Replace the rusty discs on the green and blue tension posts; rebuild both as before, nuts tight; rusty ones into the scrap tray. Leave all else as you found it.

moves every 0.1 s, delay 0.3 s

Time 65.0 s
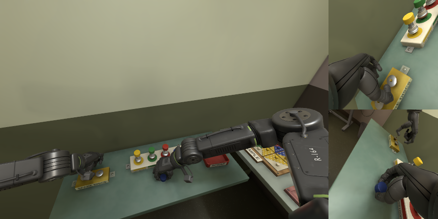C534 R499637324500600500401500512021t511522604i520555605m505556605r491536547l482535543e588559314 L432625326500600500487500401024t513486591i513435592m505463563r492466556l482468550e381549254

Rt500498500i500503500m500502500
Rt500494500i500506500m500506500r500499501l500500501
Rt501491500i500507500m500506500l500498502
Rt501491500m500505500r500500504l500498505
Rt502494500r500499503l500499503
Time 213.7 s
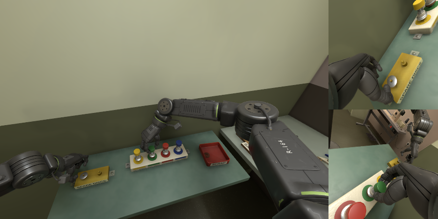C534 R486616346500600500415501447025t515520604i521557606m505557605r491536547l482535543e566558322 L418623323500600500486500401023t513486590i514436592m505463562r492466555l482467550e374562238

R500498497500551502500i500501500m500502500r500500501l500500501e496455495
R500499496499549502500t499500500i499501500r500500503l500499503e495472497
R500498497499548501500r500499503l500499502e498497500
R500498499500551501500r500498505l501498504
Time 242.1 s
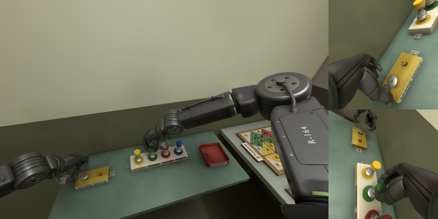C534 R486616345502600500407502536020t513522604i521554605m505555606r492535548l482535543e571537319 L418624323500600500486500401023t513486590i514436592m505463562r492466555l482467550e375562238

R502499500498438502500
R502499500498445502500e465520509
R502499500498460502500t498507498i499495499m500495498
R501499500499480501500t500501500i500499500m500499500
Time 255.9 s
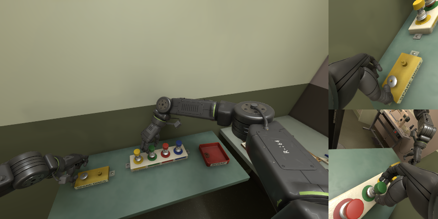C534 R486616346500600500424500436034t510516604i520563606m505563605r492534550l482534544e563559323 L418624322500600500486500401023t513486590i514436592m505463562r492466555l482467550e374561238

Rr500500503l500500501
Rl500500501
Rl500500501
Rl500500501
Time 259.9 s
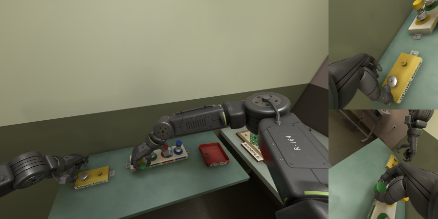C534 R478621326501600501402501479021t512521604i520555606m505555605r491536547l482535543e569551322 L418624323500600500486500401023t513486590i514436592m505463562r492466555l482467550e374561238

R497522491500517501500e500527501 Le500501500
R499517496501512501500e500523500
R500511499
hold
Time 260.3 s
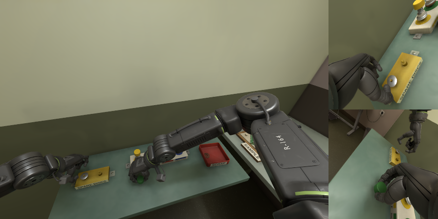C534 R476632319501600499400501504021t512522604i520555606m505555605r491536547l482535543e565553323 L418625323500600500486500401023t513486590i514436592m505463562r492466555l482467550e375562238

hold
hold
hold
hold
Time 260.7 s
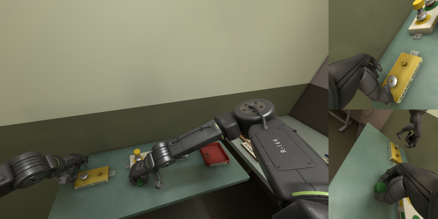C534 R475635318500600500401500512021t512521604i520555606m505555605r491536547l482535543e565557323 L418624323500600500486500401023t513486590i514436592m505463562r492466555l482467550e374562238

Rt501510498i499493498m500497499
Rt500503500i500497500m500499500
Rt500499500i500501500m500501500
Rt500499500i500501500
Rt500499500i500502500m500502500
Rt500498500i500503500m500503500
Rt500495500i500507500m500507500r500499501l500500501
Rt501493500i500510500m500508500r500500503l501498502
Rt501496500i500510499r500500504l500498504
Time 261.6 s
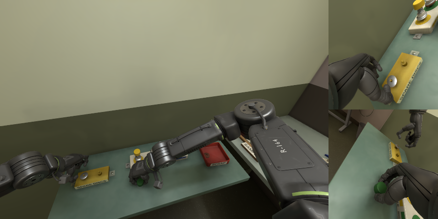C534 R476635319500600500401500512025t512519605i520557606m505556605r491536547l482535543e565557323 L418624323500600500486500401023t513486590i514436592m505463562r492466555l482467550e374562238

Ri500507499r500497504l500499503
Ri500501500r500498504
Ri500497500r500499504l500500501
R500498499l501500501
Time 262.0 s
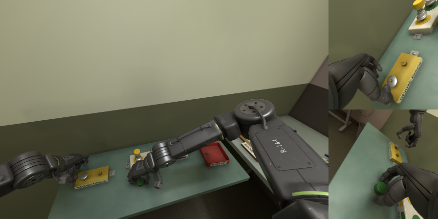C534 R476635319500600500401500512039t512513605i520566606m505564605r491536550l482533545e565557323 L418624323500600500486500401023t513486590i514436592m505463562r492466555l482467550e374562238

R500491499l501500501
R501483499500501500500t500503500i500498500m500497500r500500501l501500503
R502476502500507500500t500505500i500495500m500495500
R504471506500514500500t500505500m500495500
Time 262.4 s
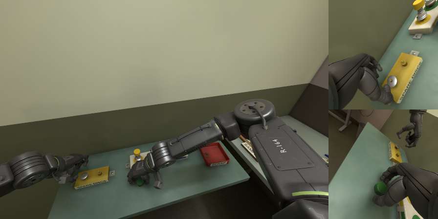C534 R475635319500600500401500512040t513513605i520566605m505565605r492534555l482533547e565557323 L418624323500600500486500401023t513486590i514436592m505463562r492466555l482467550e374562238

R506469513500519500500t500505500i500496500m500496500
R509469520500522500500t500501500i500500501m500499500
R511470526500523501500t500506499i500498500m500497499r500500499l500500499
R513472530500523501500t500501500i500499500m500499500r500500499l499500500
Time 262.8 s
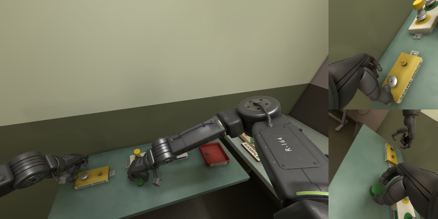C534 R476628319500600500402500518031t513517605i520562605m505561605r492534556l482533550e567554322 L418624323500600500486500401023t513486590i514436592m505463562r492466555l482467550e374562238

R514475533500523500500t500505499i500497499m500497499l500500499e511486496
R515479534500523500500t500499500i500499500m500501500r500500501l500500501
R515482535500523500500i500499500r500500501
R515487535501523500500m500501501
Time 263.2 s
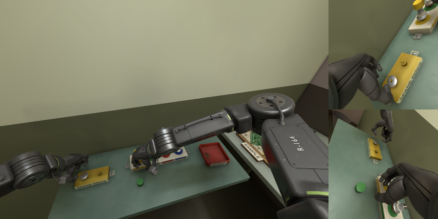C534 R479618327500600500409500542025t513522604i520560605m505558605r492534555l482533550e572551321 L418624323500600500486500401023t513486590i514436592m505463562r492466555l482467550e374562238

R513495531501523500500
R511504526501522500500
R507514516500515500500
R504521508
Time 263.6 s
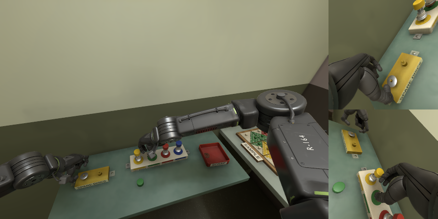C534 R483613339500600500424500565025t513521604i520558605m505559605r492534556l482533550e574548320 L418624323500600500486500401023t513486590i514436592m505463562r492466555l482467550e374562238

R502522502
R501519499e495507502
R501512499e497504501
Le501498503
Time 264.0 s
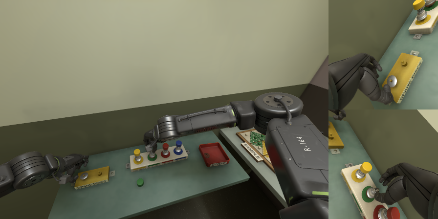C534 R486616346500600500437500578025t513521604i520558605m505558605r492534556l482533551e574551320 L418624323500600500486500401023t513486590i514436592m505463562r492466555l482467550e374562238

hold
hold
hold
hold
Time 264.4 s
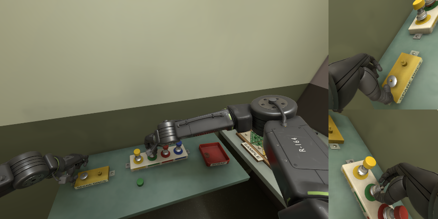C534 R486620346500600500438500578025t513521604i520558605m505558605r492534556l482533551e573552320 L418624322500600500486500401023t513486590i514436592m505463562r492466555l482467550e374562238

R500499499
R500498499500501500500t500502500i500498500m500497500
Rt500504500i500496500m500494500
R500499499t500504500i500496500
Rt500504500i500496500m500494499
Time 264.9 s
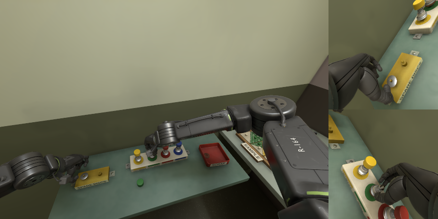C534 R486621346500600500438500578025t513521604i520558605m505558606r492534556l482533551e573553321 L418624323500600500486500401023t513486590i514436592m505463562r492466555l482467550e374562238

Rt500503500i500496500m500494499
Rt500503500i500496500m500495500
Rt500504500i500495500m500496500
Rt500499500i500495500m500501500
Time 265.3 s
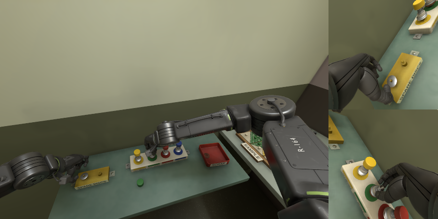C534 R486621346500600500438500579014t513525604i520553605m505551605r492534556l482533551e572553321 L418624323500600500486500401023t513486590i514436592m505463562r492466555l482467550e374562238

Ri500495500
Rt500504499i500499499m500498499l500500499
Rt501509498m500496499r500500498l500500498
Rt501508498
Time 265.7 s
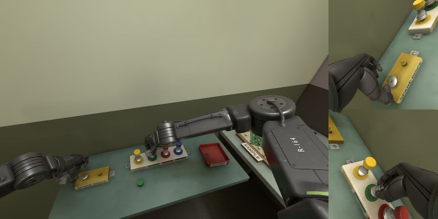C534 R486621346500600500438500579010t513526605i520548606m505549605r492534556l482533551e572553321 L418624323500600500486500401023t513486590i514436592m505463562r492466555l482467550e374562238

Rt500505499i499499500r500500497l501500498
Ri499497499l501500498
R501497500r500500498
R501490499i500498499r500501498l500501499
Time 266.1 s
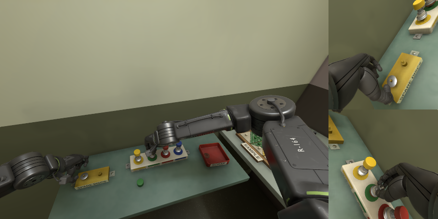C534 R486621346500600500438500579008t513528604i520549605m505548605r492534554l482533549e572553321 L418624323500600500486500401023t513486590i514436592m505463562r492466555l482467550e374562238

R501481499
R500475499
R500473498
R500480488
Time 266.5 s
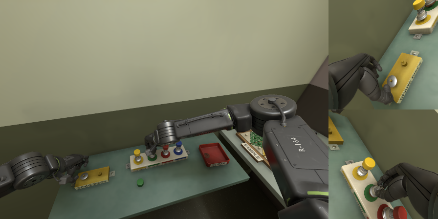C534 R486620346500600500438500579008t513527604i520549605m505548605r492534551l482534547e573552321 L418624323500600500486500401023t513486590i514436592m505463562r492466555l482467550e374562238

R501490476
R501509463
R500525455
R500537453
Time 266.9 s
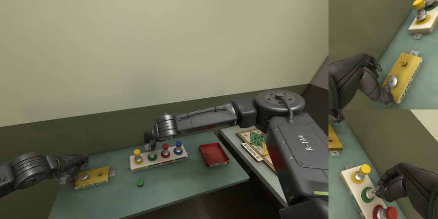C534 R486612344500600500438500579008t513527604i520549605m505548605r492535551l482534547e574549320 L418624323500600500486500401023t513486590i514436592m505463562r492466555l482467550e374562238

R500542455t500506499l500500499e488527505
R500542463t500506498m500496498r500500499
R500538471
R500531482
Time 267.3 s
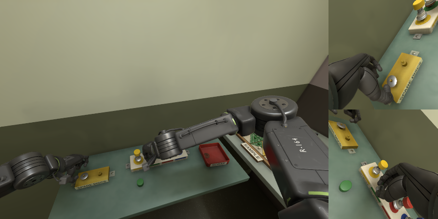C534 R486620330500600500439500579008t513527604i520549605m505548605r492535551l482534547e573553320 L418624323500600500486500401023t513486590i514436592m505463562r492466555l482467550e374562238

R501523491l500500499
R501514496
hold
hold
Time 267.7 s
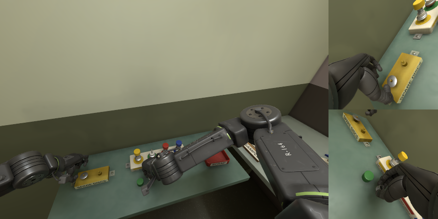C534 R485631321500600500438500579008t513528604i520549605m506548605r492534550l482534546e570561321 L418623323500600500486500401023t513486590i514436592m505463562r492466555l482467550e374561238

hold
hold
Rt500503499i500499500m500498499
Rt500501500i500499500m500499500
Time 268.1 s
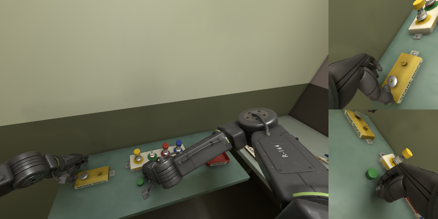C534 R486634321500600500438500579008t513528604i520549605m506548605r492534550l482534545e569564321 L418623323500600500486500401023t513486590i514436592m505463562r492466555l482467550e374562238

Rt500499500i500501500m500501500
Rt500498500i500502500m500502500
Rt500498500i500503500m500503500
Rt500497500i500503500m500503500
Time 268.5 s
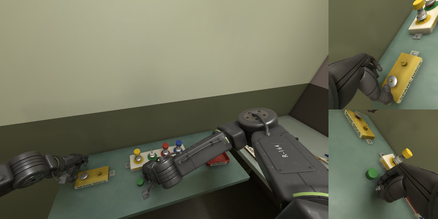C534 R486634321500600500438500579009t513527604i520549605m506548605r492534550l482534545e569564321 L418623323500600500486500401023t513486590i514436592m505463562r492466555l482467550e374562238

Rt500495500i500507500m500508500r500500502l500500501
Rr500499504l500499503
hold
Rm500502500l501499503
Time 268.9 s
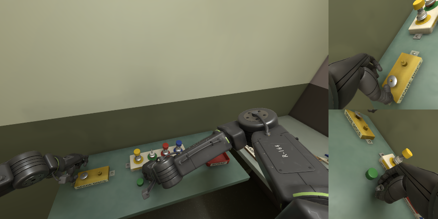C534 R486634321500600500438500579016t513524604i520552605m506552605r492534550l482534545e569564321 L418623323500600500486500401023t513486590i514436592m505463562r492466555l482467550e374562238

R501496500r500500502
R501490500
R501484499l500500501
R501480499
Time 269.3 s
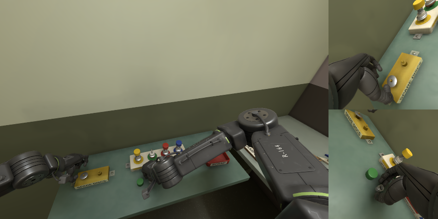C534 R486634321500600500438500579025t513520604i520558605m506558605r492533554l482533548e569564321 L418623323500600500486500401023t513486590i514436592m505463562r492466555l482467550e374562238

R501481499e500486500
hold
hold
hold
